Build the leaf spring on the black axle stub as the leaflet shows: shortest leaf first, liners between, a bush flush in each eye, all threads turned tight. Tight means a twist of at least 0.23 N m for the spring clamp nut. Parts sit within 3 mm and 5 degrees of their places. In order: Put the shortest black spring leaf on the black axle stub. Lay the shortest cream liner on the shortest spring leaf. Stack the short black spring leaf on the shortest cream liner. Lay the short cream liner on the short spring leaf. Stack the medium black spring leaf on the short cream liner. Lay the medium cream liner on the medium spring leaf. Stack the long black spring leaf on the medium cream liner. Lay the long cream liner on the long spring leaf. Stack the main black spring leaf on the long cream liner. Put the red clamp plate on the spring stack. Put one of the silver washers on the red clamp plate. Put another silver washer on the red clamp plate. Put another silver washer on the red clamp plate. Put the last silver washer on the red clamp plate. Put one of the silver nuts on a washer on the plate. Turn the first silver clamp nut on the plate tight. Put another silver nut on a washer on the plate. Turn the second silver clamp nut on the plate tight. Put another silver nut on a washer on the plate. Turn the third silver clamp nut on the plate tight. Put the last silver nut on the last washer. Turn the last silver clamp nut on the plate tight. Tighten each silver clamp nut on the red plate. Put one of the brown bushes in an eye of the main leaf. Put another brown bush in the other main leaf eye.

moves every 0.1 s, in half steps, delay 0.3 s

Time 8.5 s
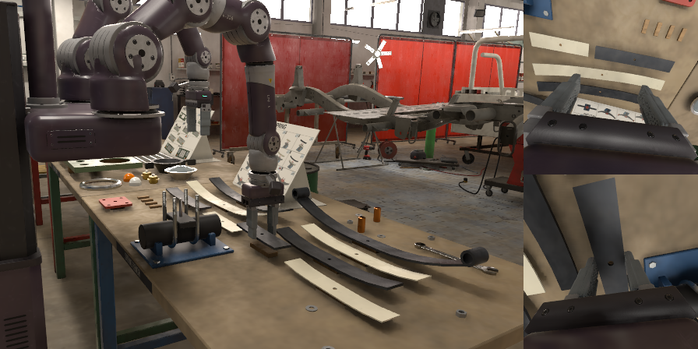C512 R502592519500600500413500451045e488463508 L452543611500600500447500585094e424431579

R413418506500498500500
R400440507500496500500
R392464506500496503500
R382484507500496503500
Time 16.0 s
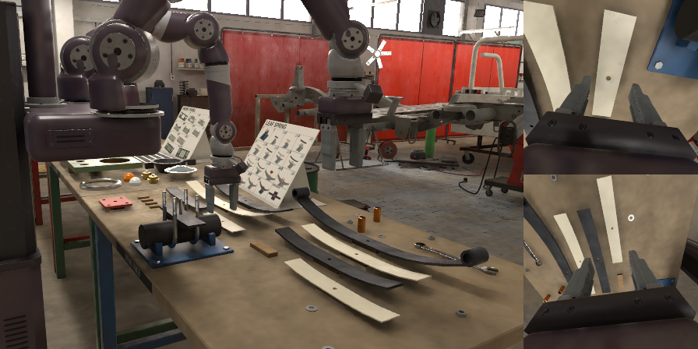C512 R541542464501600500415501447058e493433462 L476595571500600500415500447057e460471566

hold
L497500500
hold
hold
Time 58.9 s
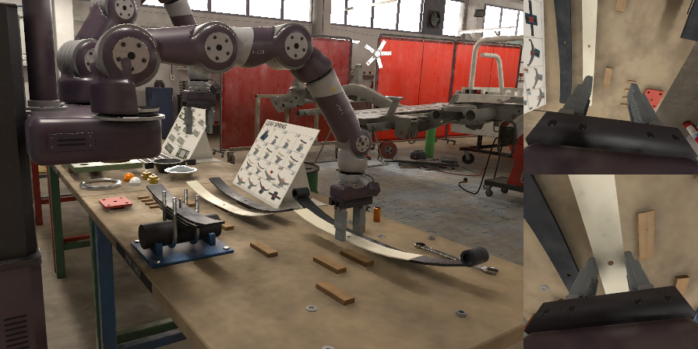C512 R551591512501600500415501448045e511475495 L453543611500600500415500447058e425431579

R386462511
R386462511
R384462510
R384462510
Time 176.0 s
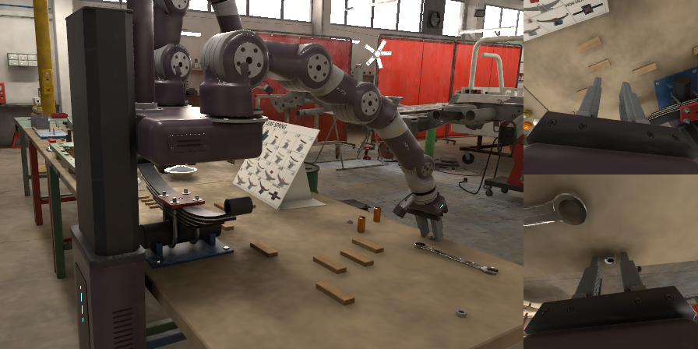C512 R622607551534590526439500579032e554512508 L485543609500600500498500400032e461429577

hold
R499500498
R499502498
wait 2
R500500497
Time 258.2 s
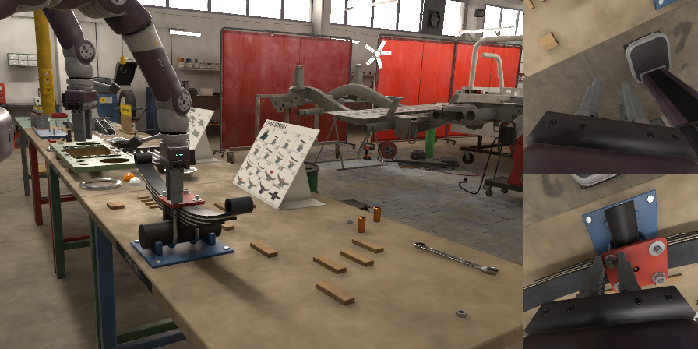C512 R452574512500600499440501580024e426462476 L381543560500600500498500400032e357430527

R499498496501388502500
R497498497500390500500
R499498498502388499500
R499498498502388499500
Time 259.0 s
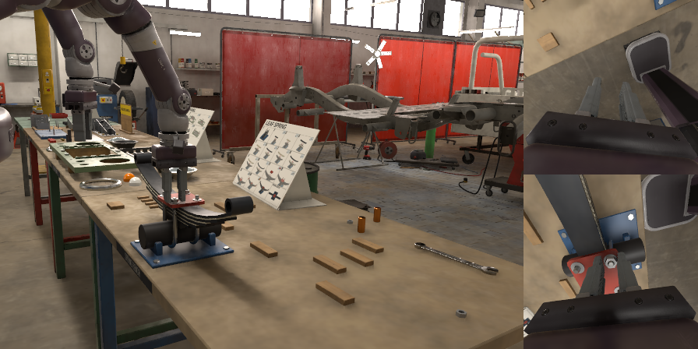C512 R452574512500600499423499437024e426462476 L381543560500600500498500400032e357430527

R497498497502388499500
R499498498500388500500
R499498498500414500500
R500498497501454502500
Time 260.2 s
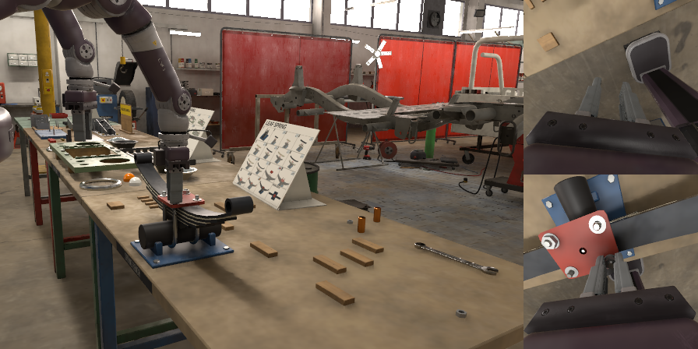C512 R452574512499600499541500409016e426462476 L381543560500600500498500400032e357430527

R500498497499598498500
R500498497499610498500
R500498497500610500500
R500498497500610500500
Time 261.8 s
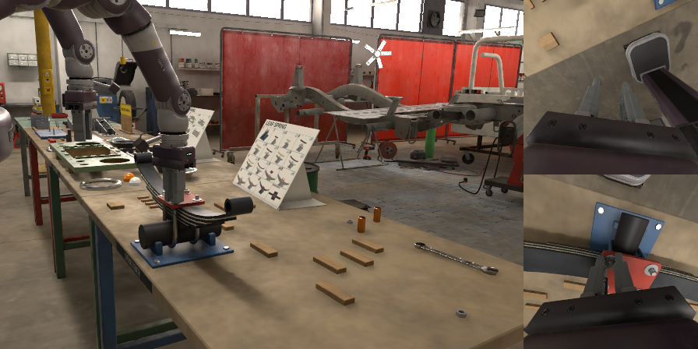C512 R451574512499600499429500570016e426462476 L381543560500600500498500400032e357430527

R500498497499588498500
R500498497500546500500
hold
hold
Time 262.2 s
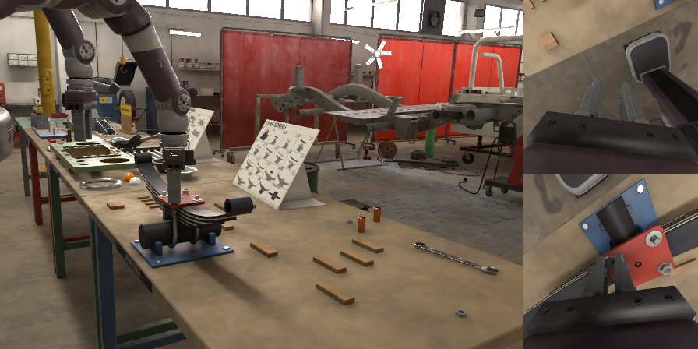C512 R451574512500600499494501600016e426462476 L381543560500600500498500400032e357430527

R500498497500516500500
R500498497500532500500
R500498497500540500500
R500498497500540500500
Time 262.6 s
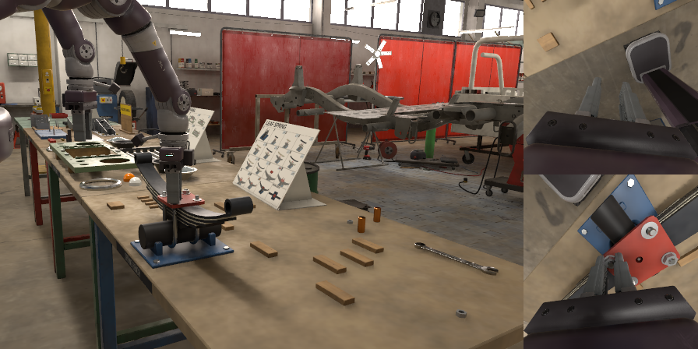C512 R451574512499600499501501600016e426462476 L381543560500600500498500400032e357430527

R500498497500538500500
R500498497500536500500
R500498497500524500500
R500498497500512500500
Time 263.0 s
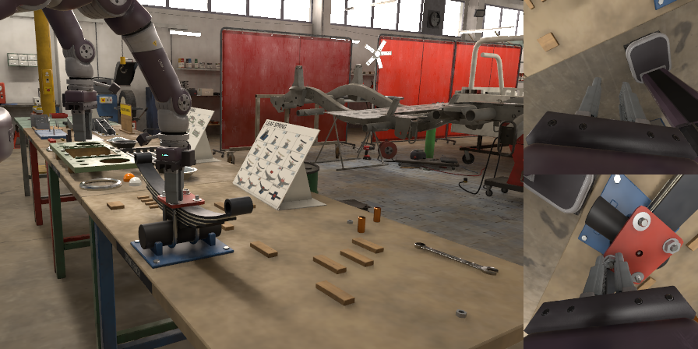C512 R452574512499600499526501597017e426462476 L381543560500600500498500400032e357430527

hold
hold
R499498498502502499510
hold
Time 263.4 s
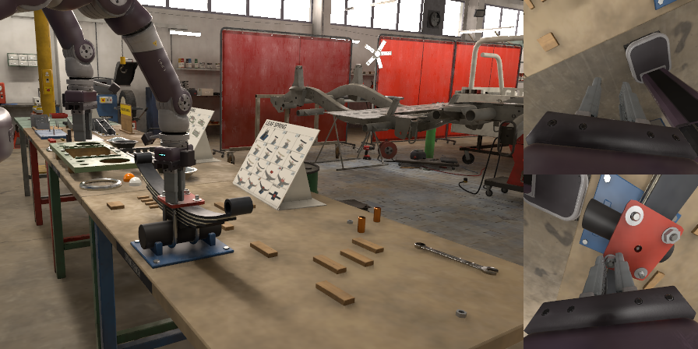C512 R452574512499600499539501592018e426462476 L381543559500600500498500400032e357430527

R497494497
R499470496
R503446492
R525438468
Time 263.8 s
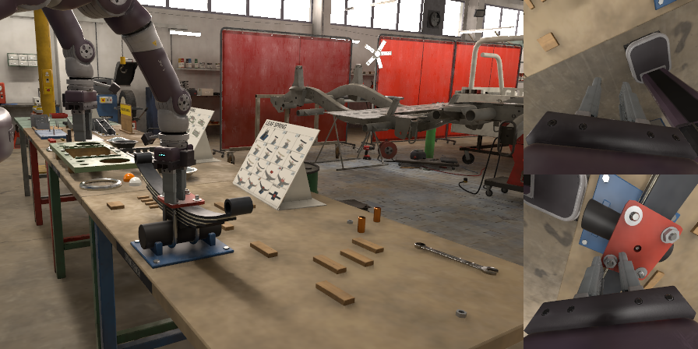C512 R452574512500600500539500592028e426462476 L381543560500600500498500400032e357430527

R549448437498500501503
R566458420
R572464415499500498504
R572468412
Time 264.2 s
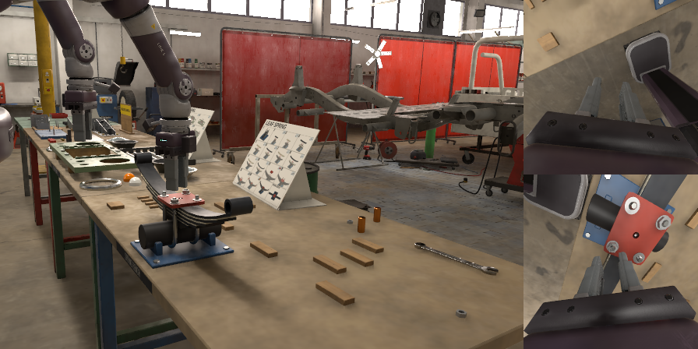C512 R457563506500600500540500592028e427453470 L381543560500600500498500400032e357430527

R572468412
R572468409
R574468411
R574478411
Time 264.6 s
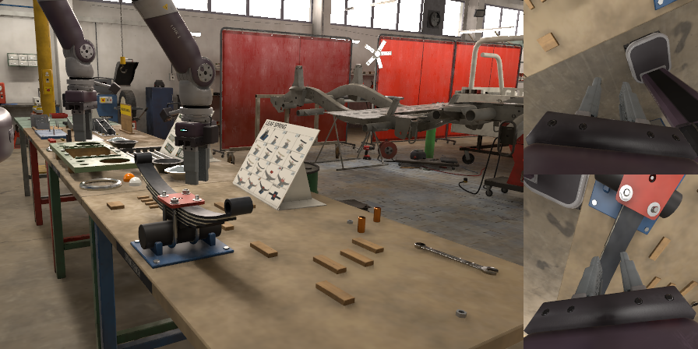C512 R471556488500600500540500592032e434448458 L381543559500600500498500400032e357430527

R575488409500500500504
R577496408
R575500409499500498505
R573508413
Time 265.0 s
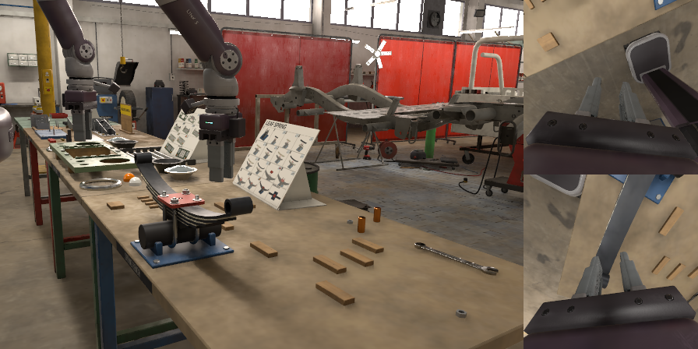C512 R486552470499600500540500592032e441447447 L381543559500600500498500400032e357430527

R567522419
R558552429
R548580443499500498503
R542596451
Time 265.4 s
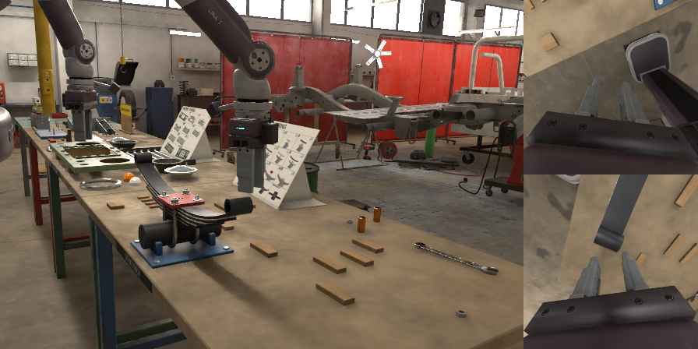C512 R501554453499600500540500592037e449452438 L381543559500600500498500400032e357430527

R538596455500500497500
R531582460
R524562469
R513534484
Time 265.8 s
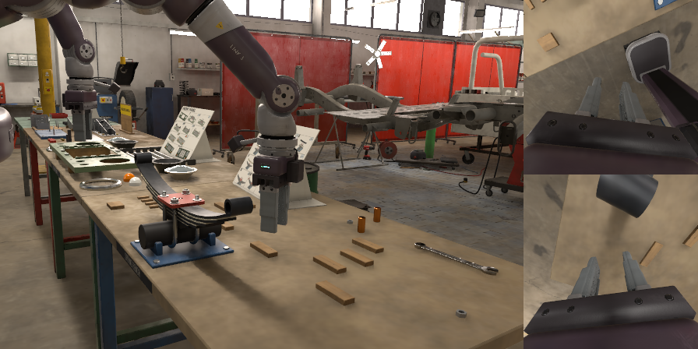C512 R510569443499600500540501592040e456465434 L381543559500600500498500400032e357430527

R503512495
hold
hold
hold
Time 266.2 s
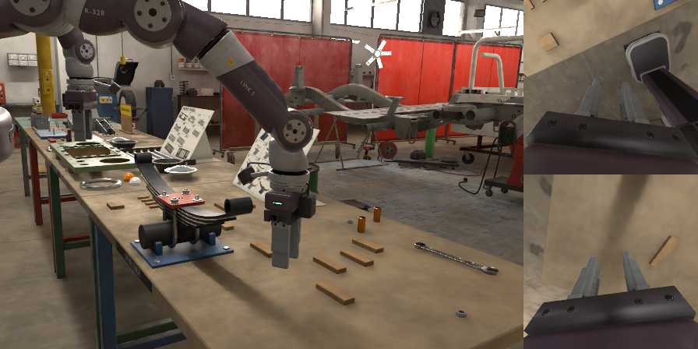C512 R514580438499600500540500592040e461478430 L381543559500600500498500400032e357430527

hold
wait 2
B502499500
B509495500
R500500500 B519490500
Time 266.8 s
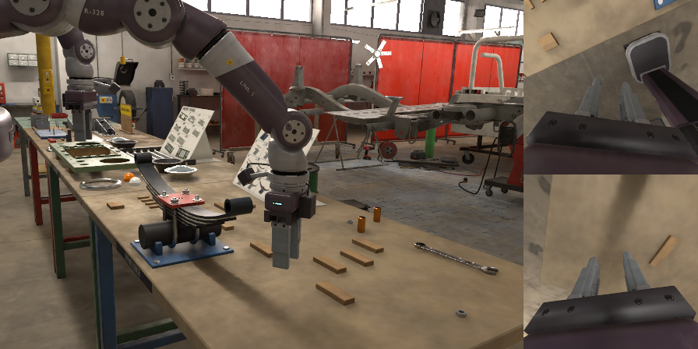C512 R514581438500600500540500592040e461478430 L381543559500600500498500400032e357430527

B530484500
B539480500
B546475499
B552472499
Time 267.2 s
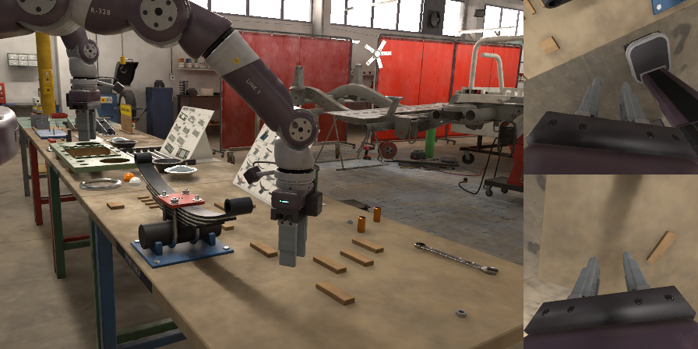C512 R521580438500600500540500592040e469478431 L388543560500600500498500400032e365430528

B558469500
B561468500
B562468500
B561468499
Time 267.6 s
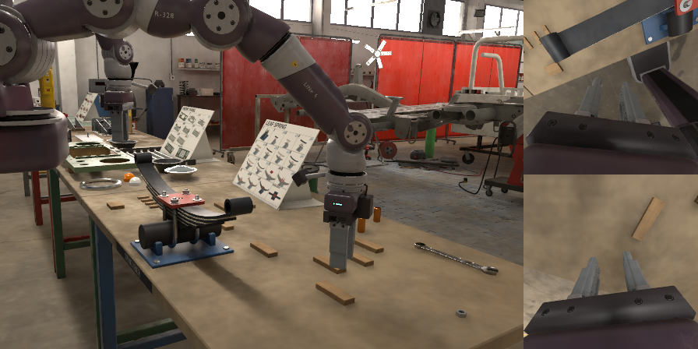C512 R542581440500600500540500592040e486478432 L410543561500600500498500400032e382430529

B559469499
B554471500
B549474500
B541478500
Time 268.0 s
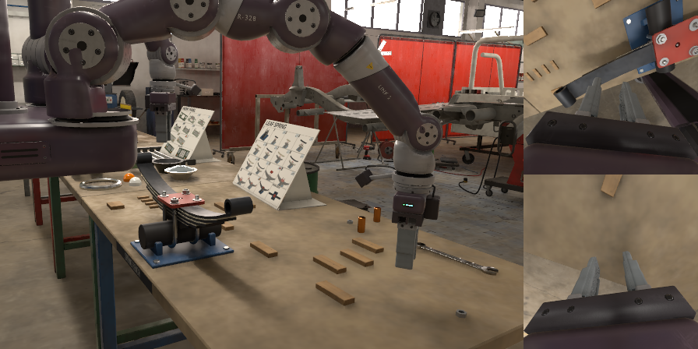C512 R574581442500600500540500592040e521478434 L442543563499600500498500400032e417430531

B533483500
B523488500
B512494500
hold
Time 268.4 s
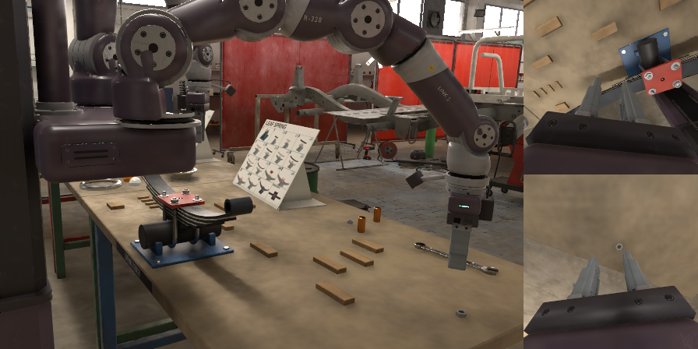C512 R595581442500600500540500592040e541478435 L462543564499600500498500400032e437429532

hold
hold
hold
hold
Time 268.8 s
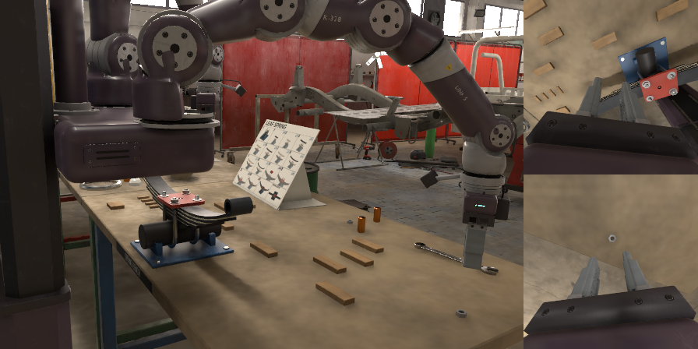C512 R597580443500600500540500592040e544477435 L465543564500600500498500400032e440429532

hold
hold
hold
R496512501
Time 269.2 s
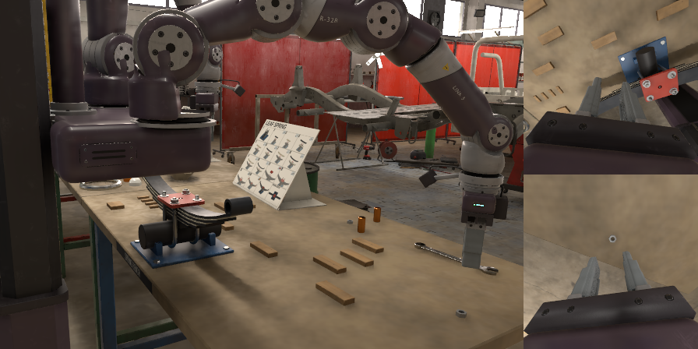C512 R598581443500600500540500592040e544478436 L465543565499600500498500400032e440430532

R498530504
R499550508
R501556510499498498500
R498552507
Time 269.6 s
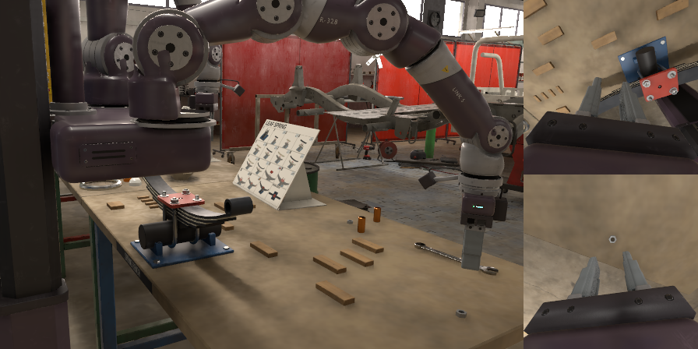C512 R597584443500600500540500592040e545481436 L465543565500600500498500400032e440430532

R498536504
R497518503
R498506501
hold
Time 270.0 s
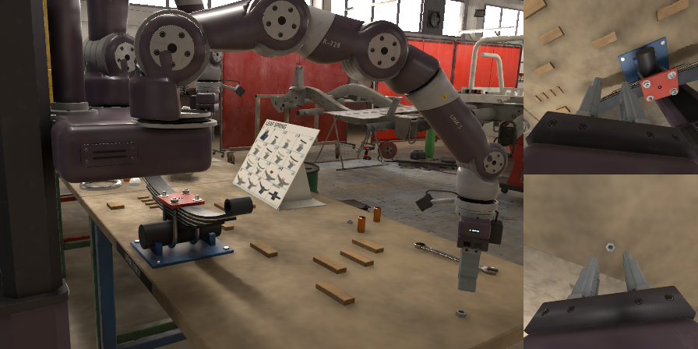C512 R598594445500600500539500592040e546491437 L465543565500600500498500400032e440430532

hold
R497510500500492500497
R496524498500482500500
R494536500500474500496
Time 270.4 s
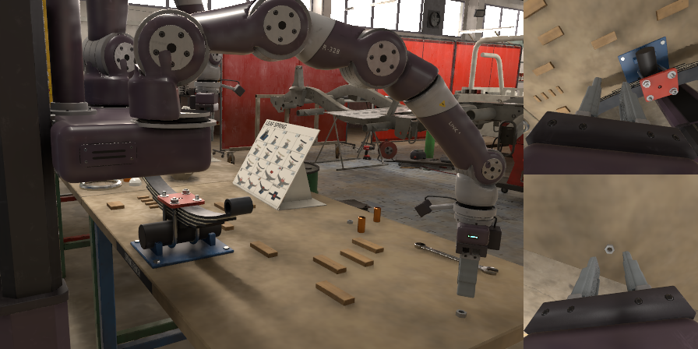C512 R598595445500600500539500592040e546492437 L465543565500600500498500400032e440430532

R494542500500470500500
R494540500500478500500
R496534498500486500500
R499524498
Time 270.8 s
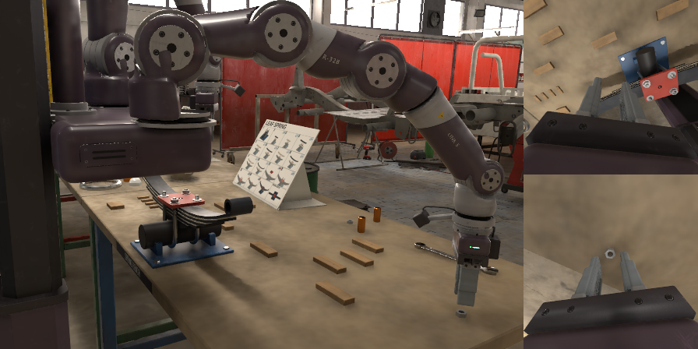C512 R597601445500600500526500597033e546496437 L465543565500600500498500400032e440430532

R499514498
hold
R497500500
hold
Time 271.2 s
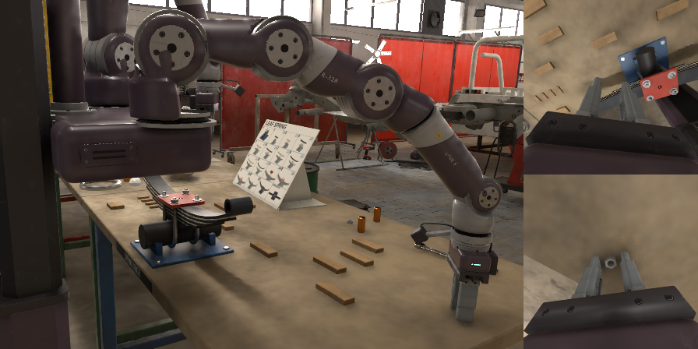C512 R597608445499600500517501599033e545505437 L465543565500600500498500400032e440430532

hold
R497498500
R497496500502500499467
hold
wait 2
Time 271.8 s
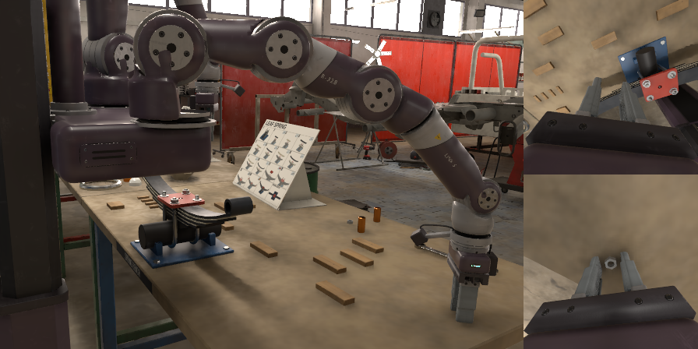C512 R597608445499600500517501598033e545505437 L465543565500600500498500400032e440430532

hold
hold
R496470501500498500500
R491442505500490500500
R467428520500466500500
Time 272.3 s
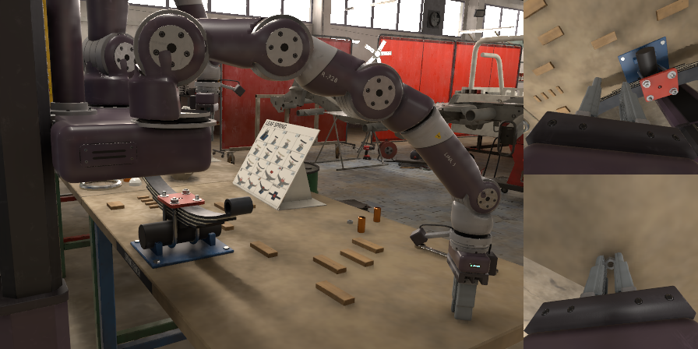C512 R597608445500600500517500598016e545505437 L465543565500600500498500400032e440430532

R441436535498440501500
R424450544498424501500
R418466549498416501500
R417476550500414503500
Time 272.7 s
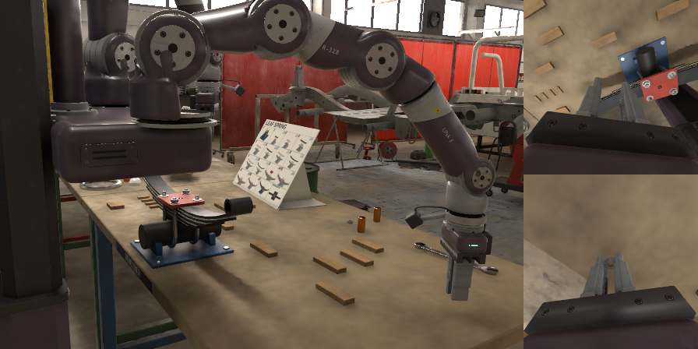C512 R591596449501600500495500600016e544487440 L465543564499600500498500400032e440430532

R417478550500412503500
R418476549500412503500
R418476549500412500500
R417476550500412500500
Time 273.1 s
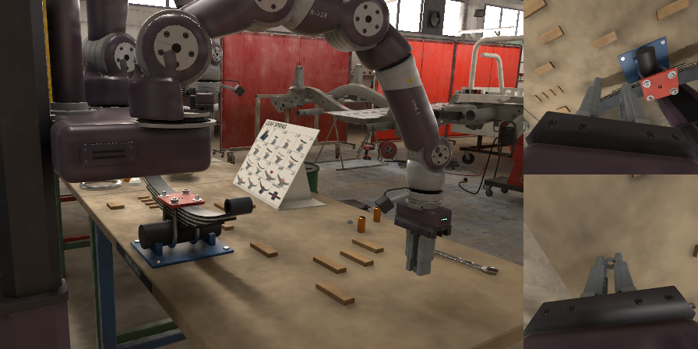C512 R575590459500600500439500579016e538474447 L465543565499600500498500400032e440430532

R415478549500412503500
R417478550500412503500
R417478550501412502500
R417476550501412502500
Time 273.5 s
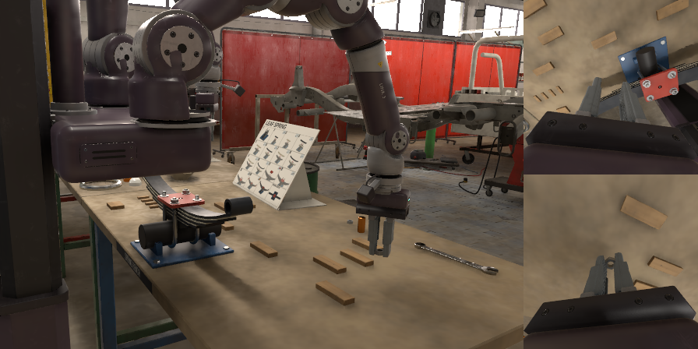C512 R559586469500600499404500528016e530466456 L465543565499600500498500400032e440430532

R415476549501412502500
R417476550500412500500
R417478550500412500500
R417478550501412502500
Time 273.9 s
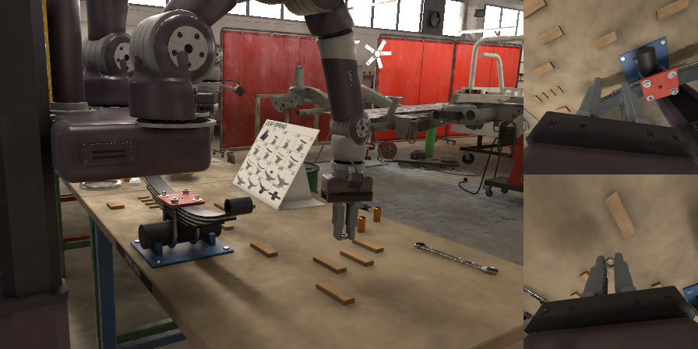C512 R542581480500600500406500467016e520459464 L465543565499600500498500400032e440430532

R418478549500412503500
R417476548500410503500
R418476549501412502500
R415476549501412502500
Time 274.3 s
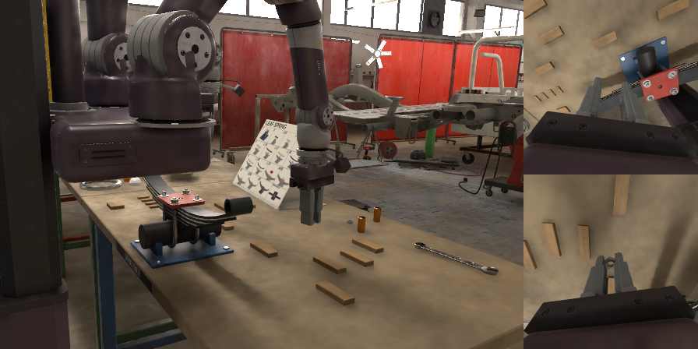C512 R528577489500600500436500423016e512455469 L465543565499600500498500400032e440430532

R415476549501412502500
R418476549501412502500
R418478549501412502500
R418478549501412502500
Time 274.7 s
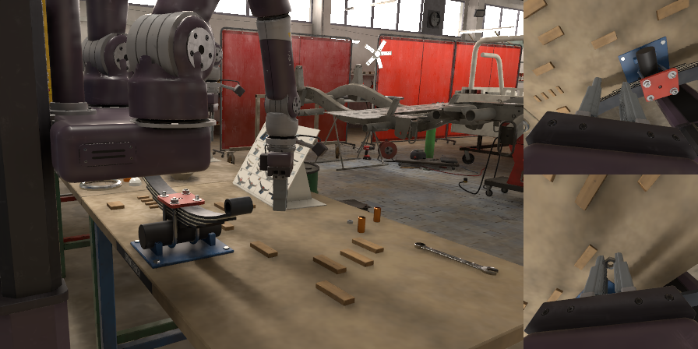C512 R509572501501600499502499400016e496450477 L465543565499600500498500400032e440430532

R418476546501414502500
R429478540501424502500
R444482533501440502500
R467490517500466503500
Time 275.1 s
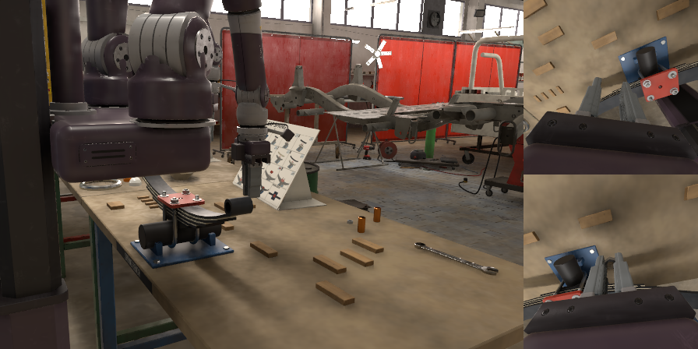C512 R495568510501600500554499416016e487448480 L465543565499600500498500400032e440430532

R487496506500486503500
hold
hold
hold
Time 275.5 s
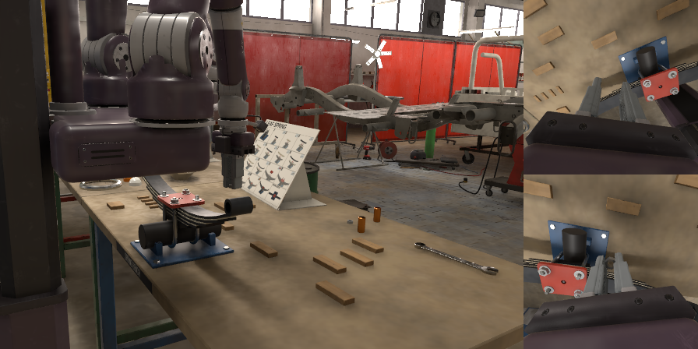C512 R486565516500600499580500440016e479447482 L465543565500600500498500400032e440430532

R499498496
B497502500
B486510500
B473519501
B464525501
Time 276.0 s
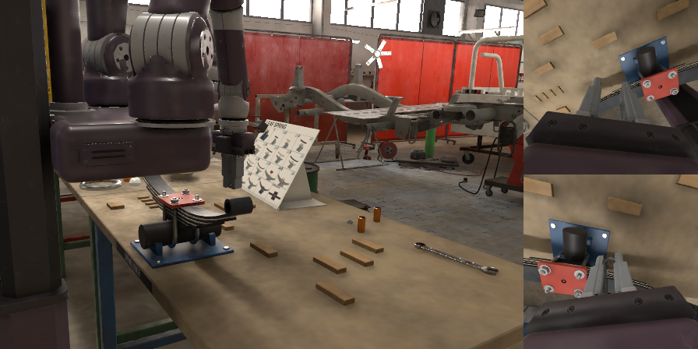C512 R486565516499600499580500440016e479447482 L465543565500600500498500400032e440430533

R484496500500500497500 B462527501
B466524501
B477516501
hold
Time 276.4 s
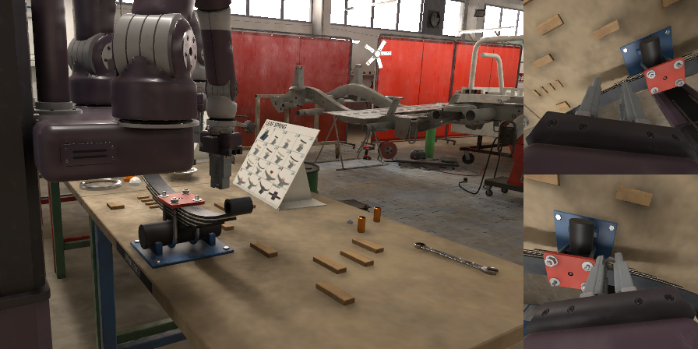C512 R472565516499600500580500440016e463447483 L451543565500600500498500400032e423429533

hold
hold
hold
hold
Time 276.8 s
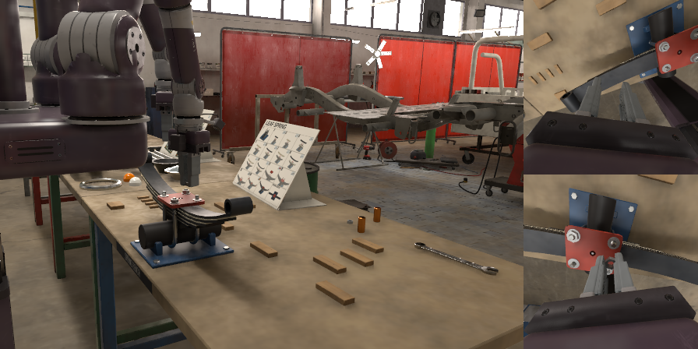C512 R461565517500600500580500440016e456447483 L440543566500600500498500400032e417430534

hold
hold
hold
hold
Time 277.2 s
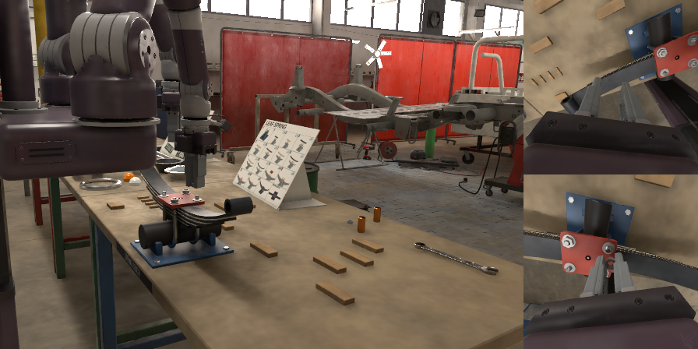C512 R462566517500600500580500440016e456447483 L441543566500600500498500400032e417430534

hold
hold
hold
hold
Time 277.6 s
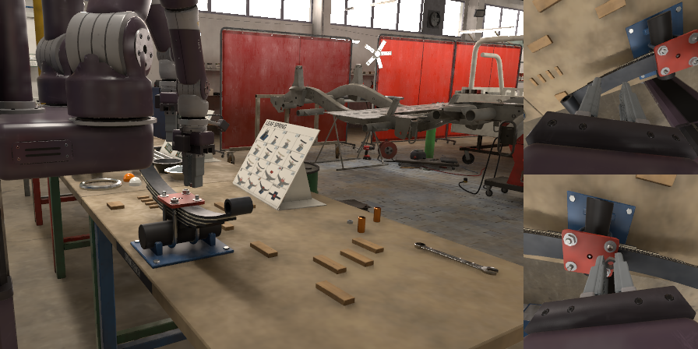C512 R463566517499600500580500440016e456447483 L441543566500600500498500400032e417430534

hold
hold
R504508502
R508520506
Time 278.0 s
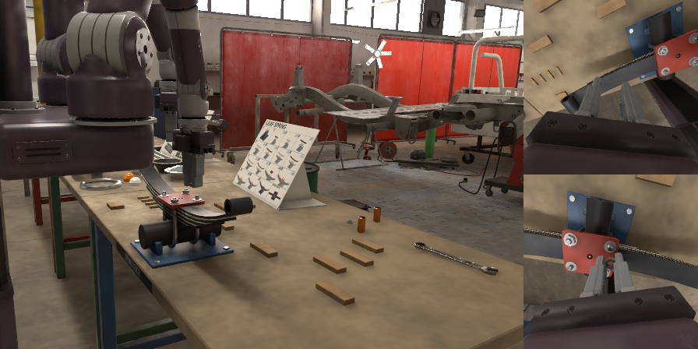C512 R462566517500600500580500440016e456447483 L441543567500600500498500400032e417430534

R509524508
R508522506500500497500
R504512502
hold
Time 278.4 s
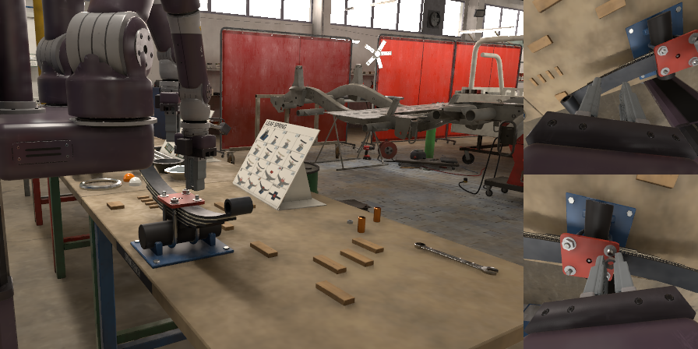C512 R463568518499600499580500440016e457449485 L441543566500600500498500400032e417430534

hold
hold
hold
hold
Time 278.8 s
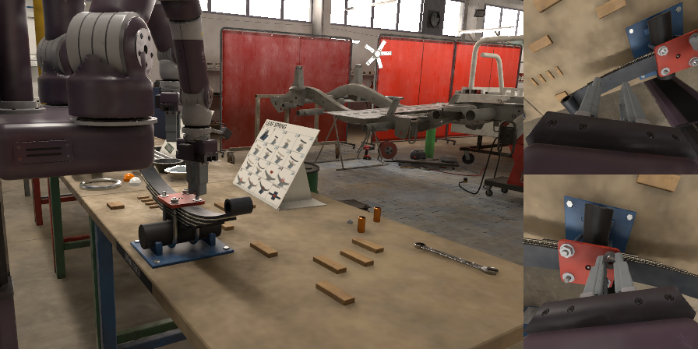C512 R464571519501600499580499440016e457452487 L441543566500600500498500400032e417430534

R499502498
R499508498
R499510498
R500510497
R500506497
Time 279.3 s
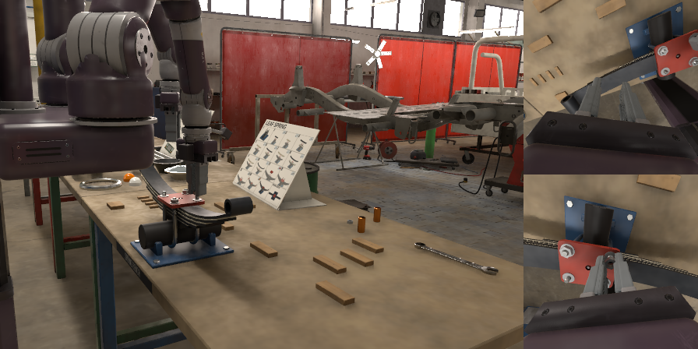C512 R464572520501600499580499440016e457452487 L441543567500600500498500400032e417430534

hold
hold
R500500497501546502500
R500500497501592502500
